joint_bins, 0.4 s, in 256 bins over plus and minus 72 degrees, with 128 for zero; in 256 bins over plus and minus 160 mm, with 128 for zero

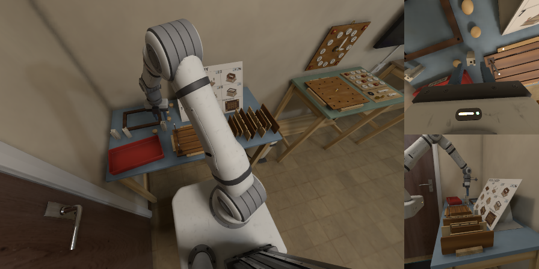R joints -23 38 99 0 43 35, 573 212 113, 0 0 -100, -22 -98 0, 40. Torso joints 538. Base. Camera -7 132 738, 54 -15 -83, -26 -97 0

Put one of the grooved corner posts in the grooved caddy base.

128 130 128 129 127 127 94 128 128 128 128
